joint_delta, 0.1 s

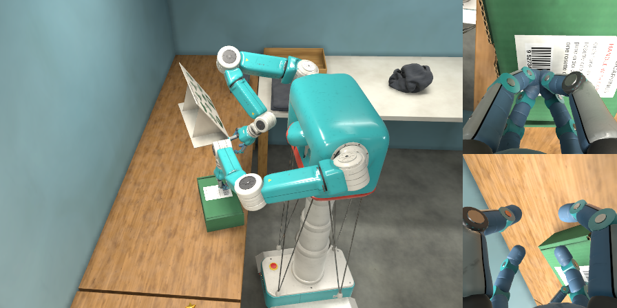R joints 101 35 -116 141 55 -93 33, 343 -210 1008, 56 -34 -76, -2 90 -43, 49, tips 0 -31 123, 32 0 124, 0 31 123, -31 0 124. L joints 74 9 -78 76 74 -82 -48, 407 -46 919, 0 -1 -100, 63 77 0, 0, tips 0 5 123, 5 0 123, 0 -5 123, -5 0 122. Torso joints 543. Base. Camera 462 1056 2102, -6 -74 -67, -99 11 -4

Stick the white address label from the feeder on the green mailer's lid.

R500500500500500500500501t500500500i500500500m500500500r500500500 L495499496516494499516501t500470473i460500457m500539457r538500459 B500500500
